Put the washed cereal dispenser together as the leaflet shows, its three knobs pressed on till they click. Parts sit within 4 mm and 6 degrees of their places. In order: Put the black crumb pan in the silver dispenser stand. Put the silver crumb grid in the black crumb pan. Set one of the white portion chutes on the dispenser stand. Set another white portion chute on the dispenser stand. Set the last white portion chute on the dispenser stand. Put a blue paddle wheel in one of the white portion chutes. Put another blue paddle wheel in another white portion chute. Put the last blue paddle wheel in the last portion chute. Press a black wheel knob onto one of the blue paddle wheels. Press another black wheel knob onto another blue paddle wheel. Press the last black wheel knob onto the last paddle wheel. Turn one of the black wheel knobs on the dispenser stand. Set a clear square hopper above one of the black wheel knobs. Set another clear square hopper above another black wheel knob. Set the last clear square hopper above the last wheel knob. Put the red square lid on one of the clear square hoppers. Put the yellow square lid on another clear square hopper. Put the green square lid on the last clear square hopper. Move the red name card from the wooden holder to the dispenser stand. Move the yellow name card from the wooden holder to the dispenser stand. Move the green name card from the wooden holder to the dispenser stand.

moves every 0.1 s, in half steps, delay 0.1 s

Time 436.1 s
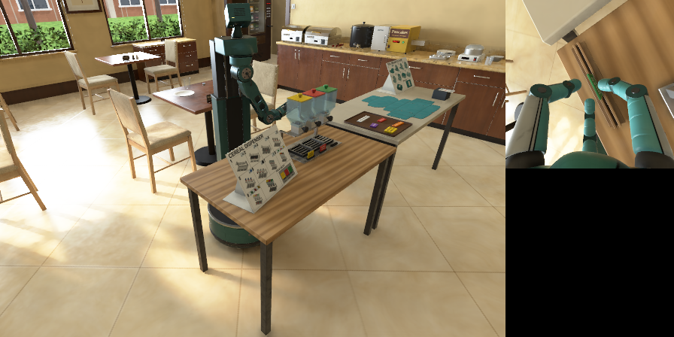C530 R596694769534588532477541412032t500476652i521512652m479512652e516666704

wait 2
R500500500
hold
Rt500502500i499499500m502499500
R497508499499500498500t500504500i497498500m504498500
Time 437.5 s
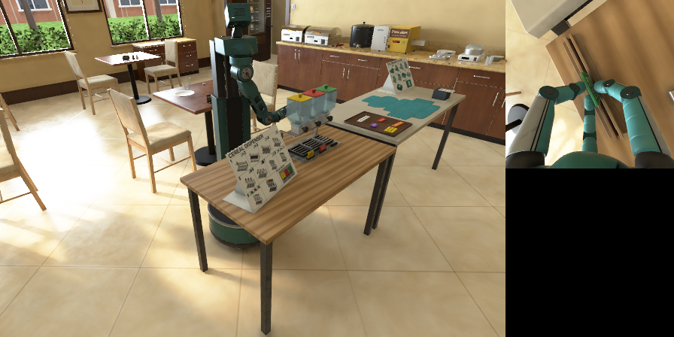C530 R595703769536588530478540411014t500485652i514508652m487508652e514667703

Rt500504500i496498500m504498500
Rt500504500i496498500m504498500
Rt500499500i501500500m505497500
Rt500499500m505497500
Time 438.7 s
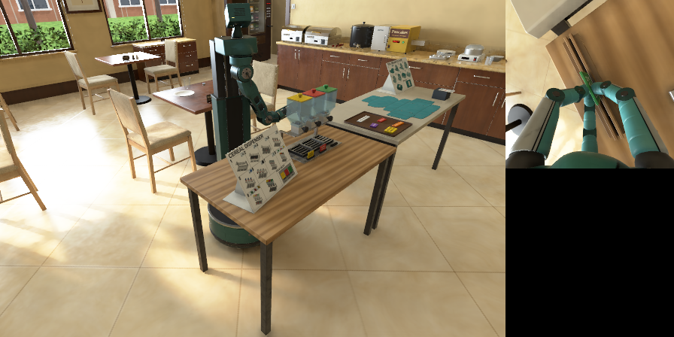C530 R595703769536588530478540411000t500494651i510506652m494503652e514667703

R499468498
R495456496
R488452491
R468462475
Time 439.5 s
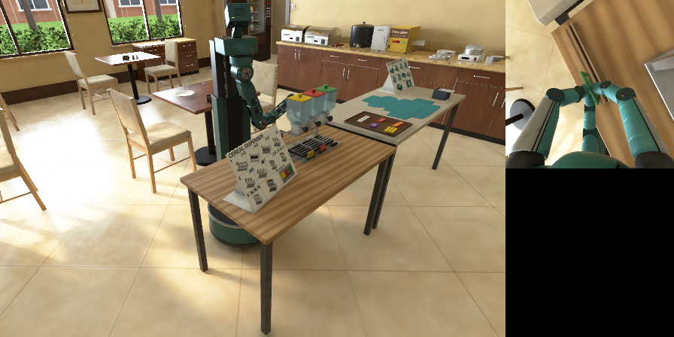C530 R581690758536588531478540411000t500494651i510506652m494503652e505671697

R413486438
R437492454
R462498472
R484500489
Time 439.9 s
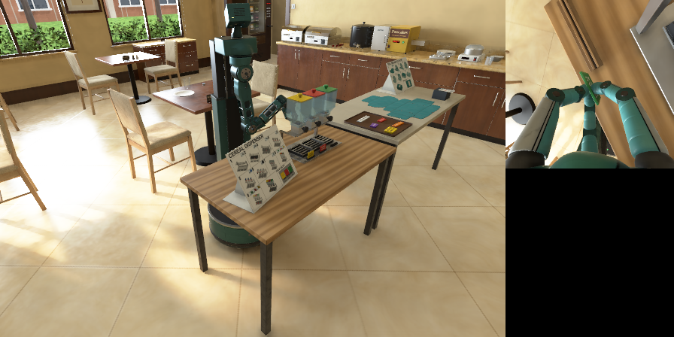C530 R564688746536588531479540411000t500494651i510506652m494503652e489676688

R496502498
R500500500
hold
R500500500500502500500
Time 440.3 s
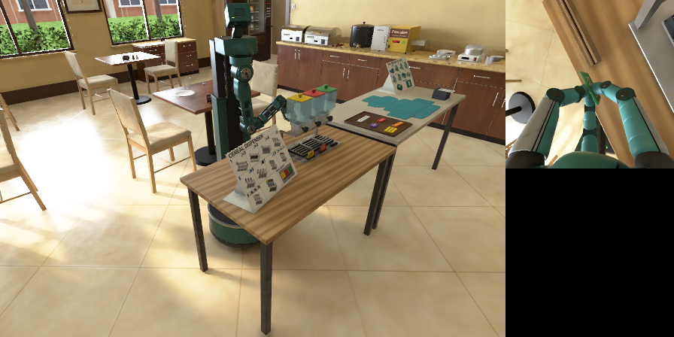C530 R563688745536588531478540411000t500494651i510506652m494503652e487676687

R500500500 B495500496
B487500489
B478500482
B469501474
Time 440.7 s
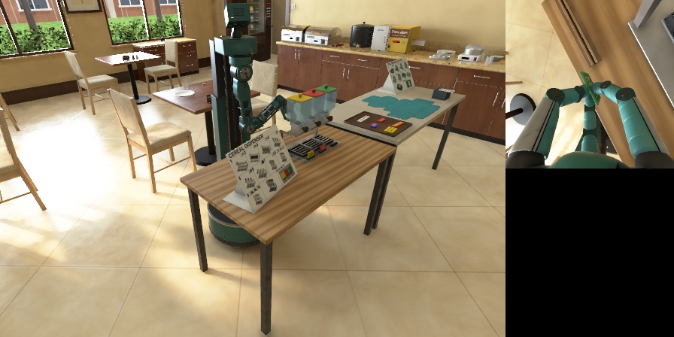C530 R563688746536588530476540412000t500494651i510506652m494503652e485676689

B461501467
B454502462
B447502457
R500500500 B441502453
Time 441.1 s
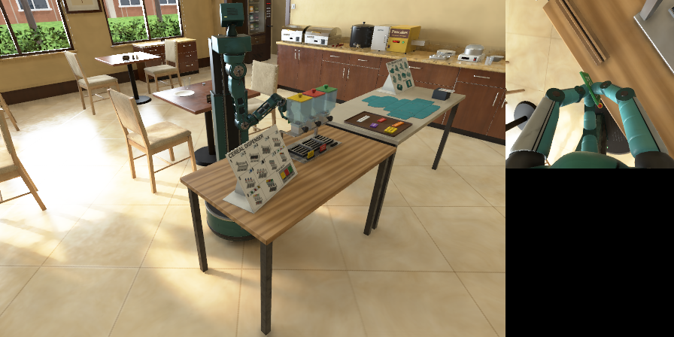C530 R560688753540588526466540415000t500494651i510506652m494503652e478676703

B438503450
B435503446
B432503445
B432504444
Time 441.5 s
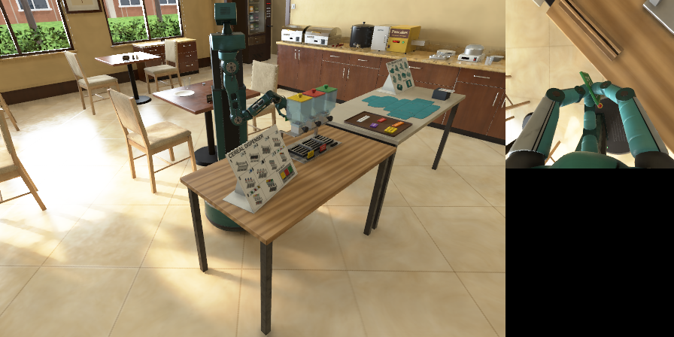C530 R557688765543588519454540421000t500494651i510506652m494503652e468676727

B433504444
B435503449
B438503451
B442503453
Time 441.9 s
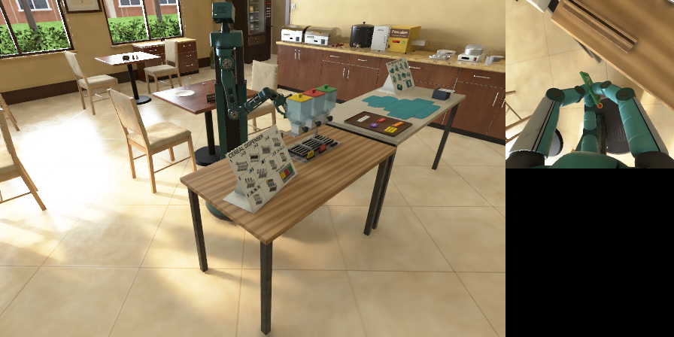C530 R556688778546588512441540430000t500494651i510506652m494503652e462676755

B447502458
B454502464
B462502468
R501500497 B469501475
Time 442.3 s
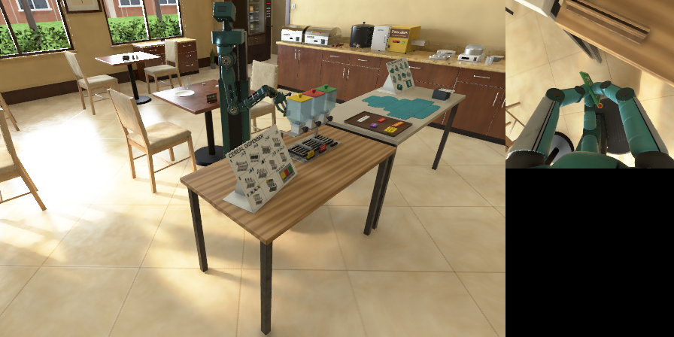C530 R556688787547588505432540438000t500494651i510506652m494503652e460676778

B478501484
B487501491
B497501496
B505501494
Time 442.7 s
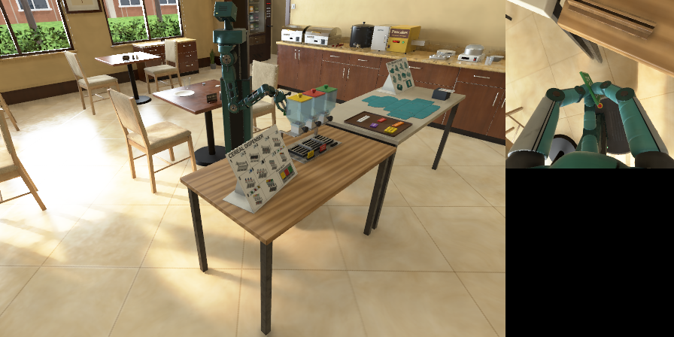C530 R557688791547588503430540441000t500494651i510506652m494503652e461676788

B513500485
B521500475
B529500468
B536499460
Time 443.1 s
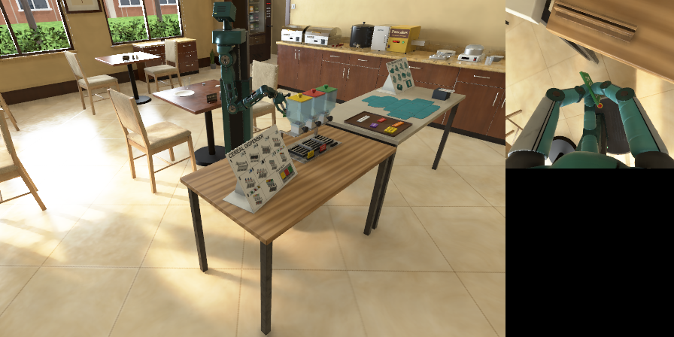C530 R555688780547588501427540444000t500494651i510506652m494503652e459676783

B543498452
B549498447
B554497442
B559496437
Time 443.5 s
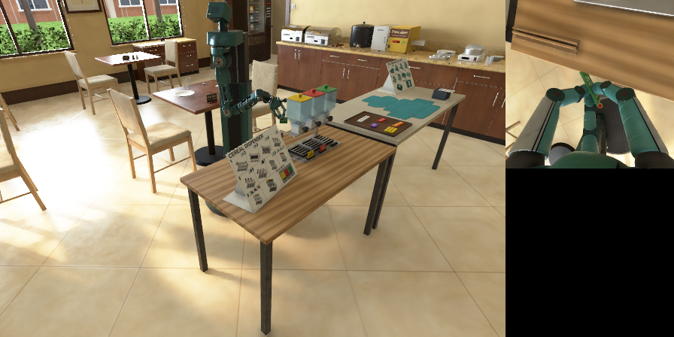C530 R545688748547588495420540455000t500494651i510506652m494503652e451676765

B563496434
B566495432
B568495429
R497498499 B570495430
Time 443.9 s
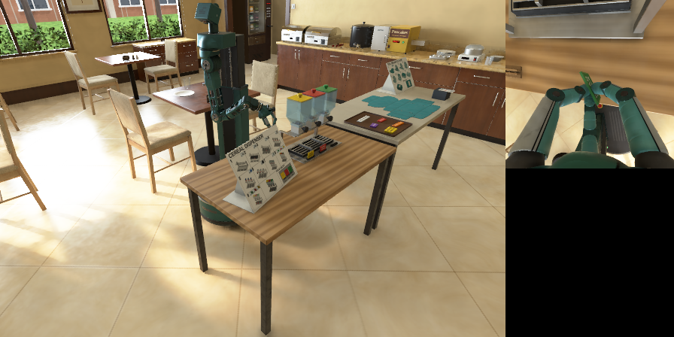C530 R523688703545588485413540472000t500494651i510506652m494503652e435676741

B570495430
B570495430
B568495432
B565495435
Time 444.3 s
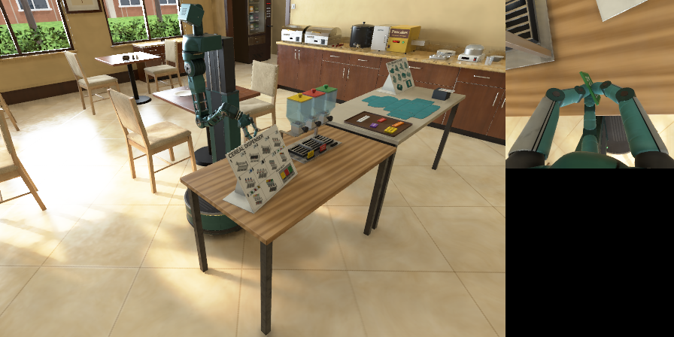C530 R489688662541588476409540492000t500494651i510506652m494503652e412676718

B562495439
R501500502 B558496444
R501500502 B553497450
B547497455
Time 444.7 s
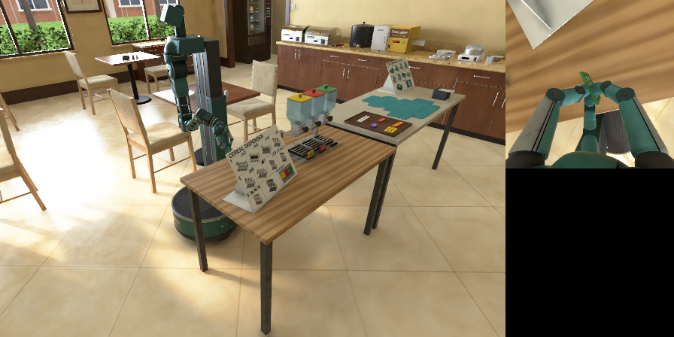C530 R453688633535588469409540509000t500494651i510506652m494503652e388676702

B541497460
B534498467
B526498476
R504500502 B519499483
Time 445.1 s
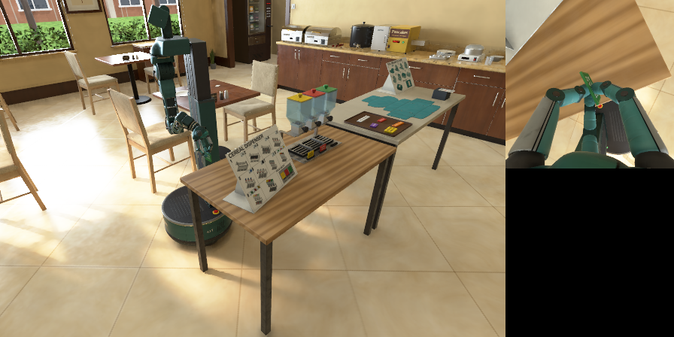C530 R428688618532588465411540520000t500494651i510506652m494503652e369676694

B511499491
R504500502
B502499500
B505499502
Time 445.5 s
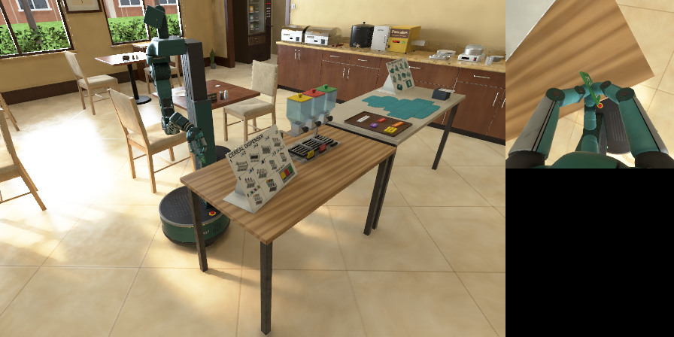C530 R423688615531588464411540522000t500494651i510506652m494503652e364676692

B509499506
B513499512
B516499517
B520499521
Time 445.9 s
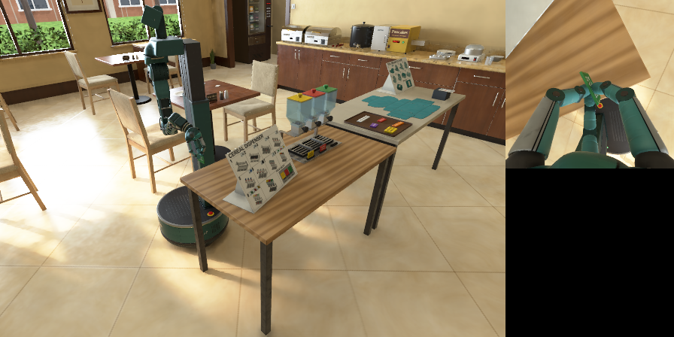C530 R420688614531588465411540521000t500494651i510506652m494503652e361676690

B523500524
R500500500 B526500530
B529500533
B533501537
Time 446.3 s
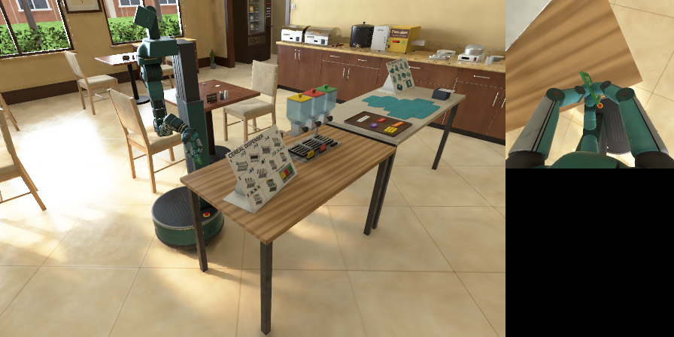C530 R416688612533588466410540516000t500494651i510506652m494503652e353676685

B536501541
B539502542
B542502545
B546503546
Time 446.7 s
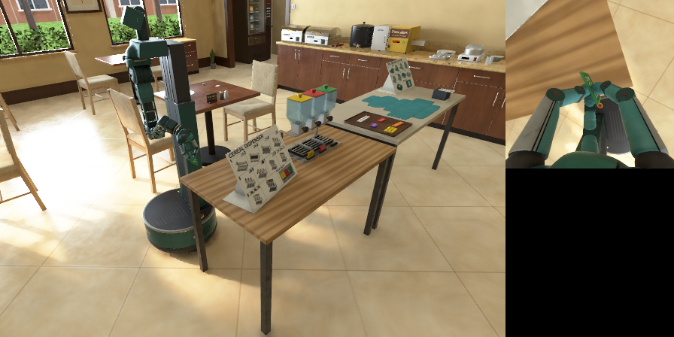C530 R411688609536588470408540506000t500494651i510506652m494503652e341676675

B548503548
B550503548
B553504549
B556504551
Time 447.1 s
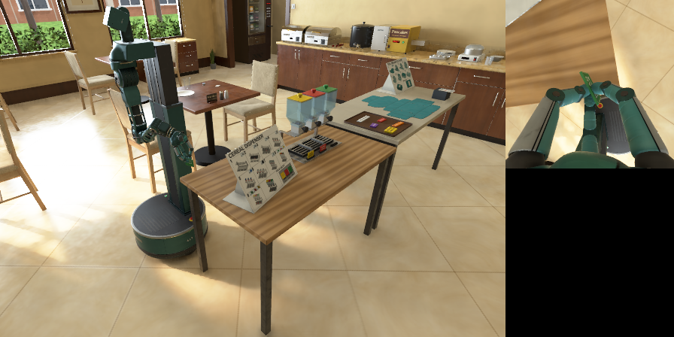C530 R405688604540588475408540494000t500494651i510506652m494503652e327676661

B558504551
B560504552
B562505553
B564505554
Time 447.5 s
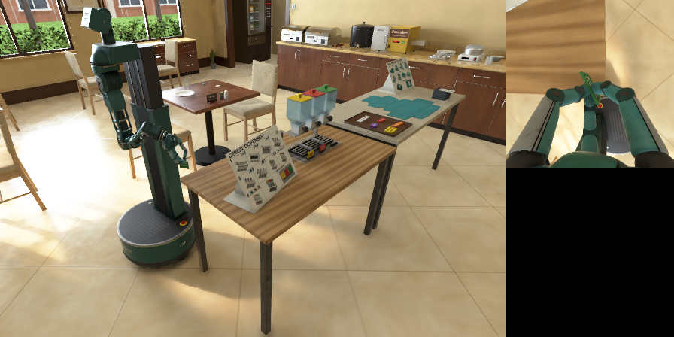C530 R398688597544588482411540479000t500494651i510506652m494503652e313676641

B566505554
B568504554
B569505556
B570505559
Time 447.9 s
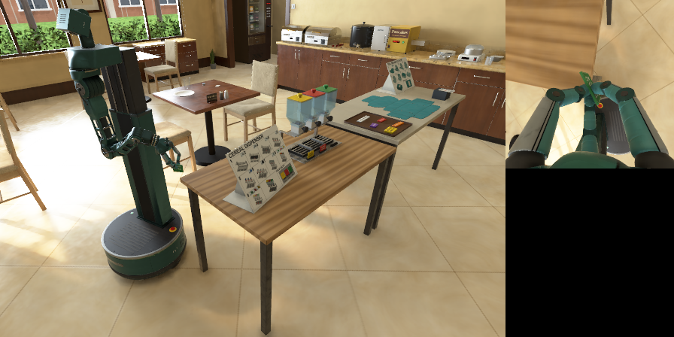C530 R392688587546588490416540464000t500494651i510506652m494503652e300676616

R503500501 B571505558
B572505558
B573505561
B574505561
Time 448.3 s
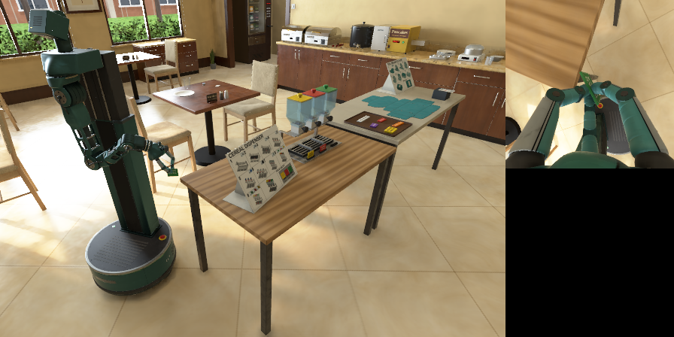C530 R388688576547588499424540448000t500494651i510506652m494503652e292676586

B574505562
B574505562
B575505562
B575505562
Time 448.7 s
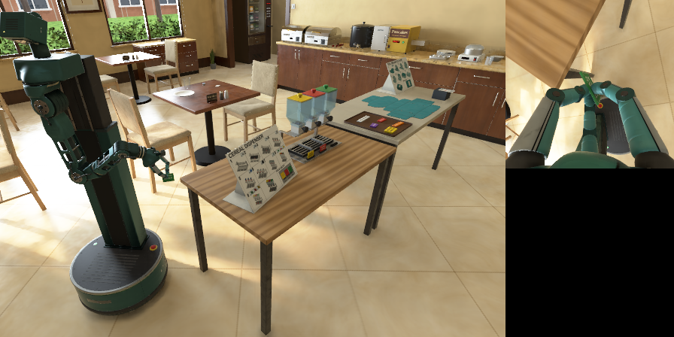C530 R385688563546588508436540434000t500494651i510506652m494503652e290676555

B575505562
B574505561
B574505560
B573505560
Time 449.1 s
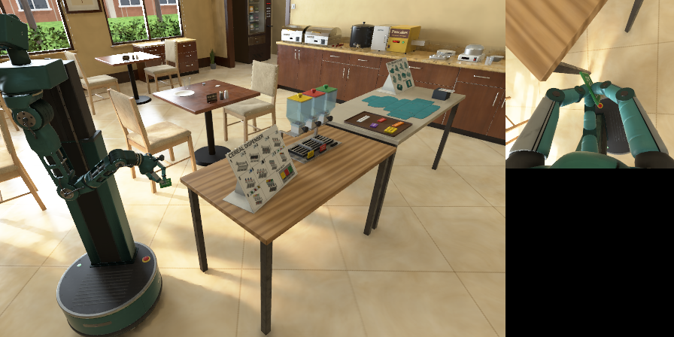C530 R385688550544588518451540423000t500494651i510506652m494503652e293676522

B572504559
B571504557
B571504557
B570504556
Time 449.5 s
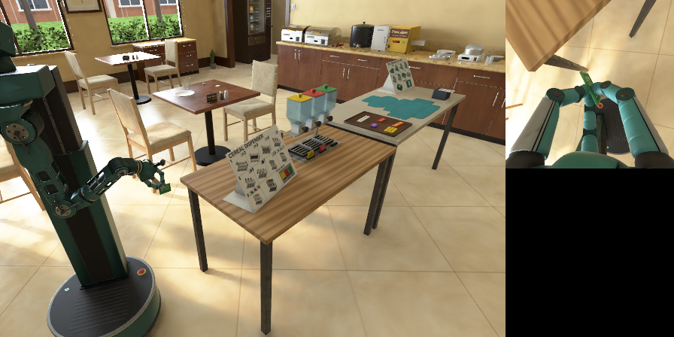C530 R388688538540588526467540415000t500494651i510506652m494503652e303676493

B568504555
B566503554
B564503552
B563503551
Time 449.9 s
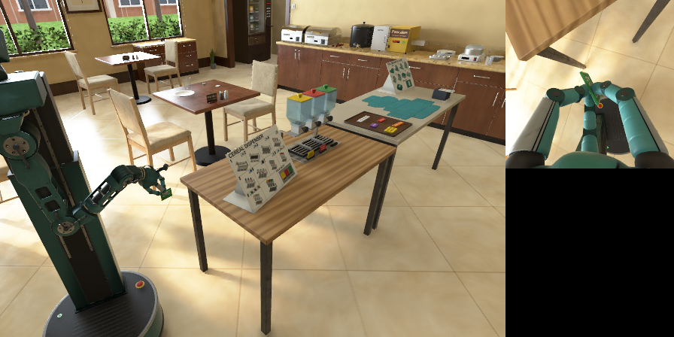C530 R392688527534588532483540410000t500494651i510506652m494503652e317676467

R500500500 B561503550
B559503548
B556502546
B554502544
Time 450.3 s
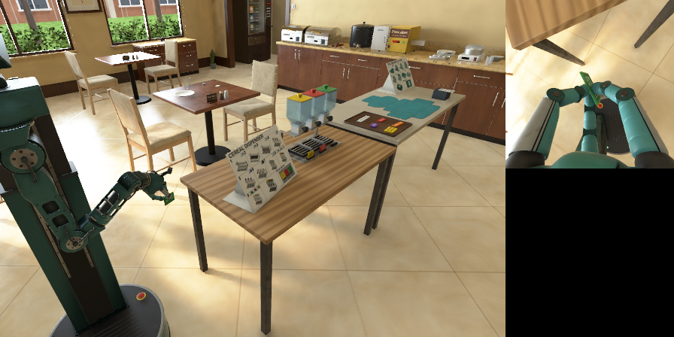C530 R398688518528588538497540408000t500494651i510506652m494503652e334676446

B552502543
B550502541
B547501538
B544501536
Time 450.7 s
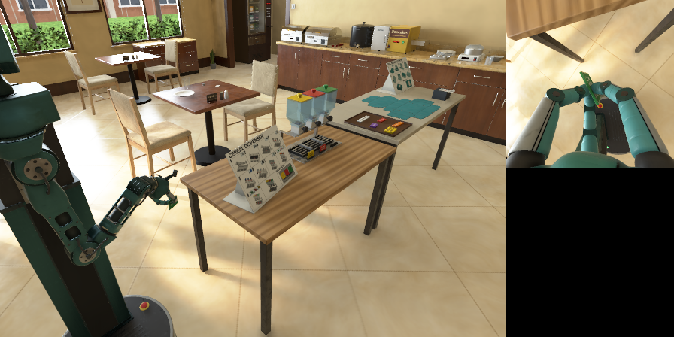C530 R404688511523588541510540409000t500494651i510506652m494503652e351676431

B541501534
B538501532
B535501530
R500500500 B532501527
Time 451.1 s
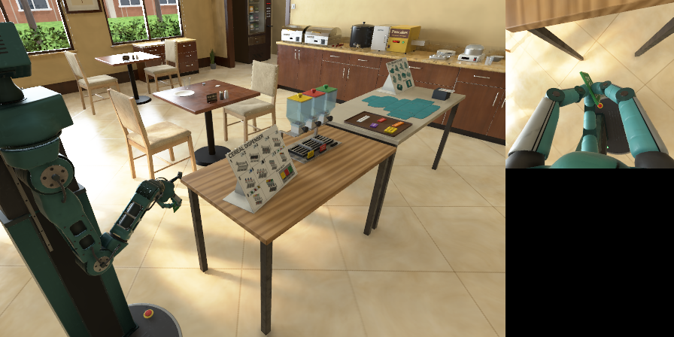C530 R409688506519588543519540410000t500494651i510506652m494503652e365676421

B529501524
B525500521
B522500518
R500500500 B519500516
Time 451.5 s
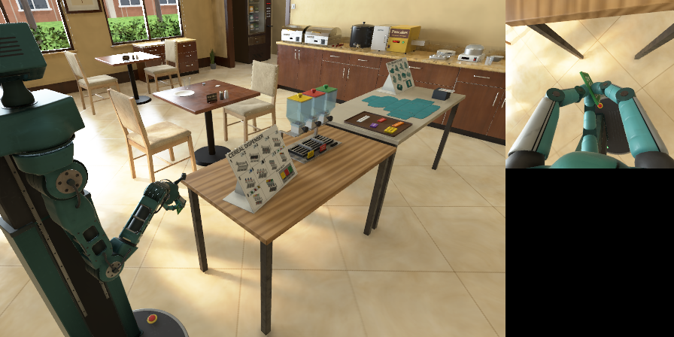C530 R414688503515588545526540412000t500494651i510506652m494503652e376676414

B516500514
B512500511
B508500509
B505500507
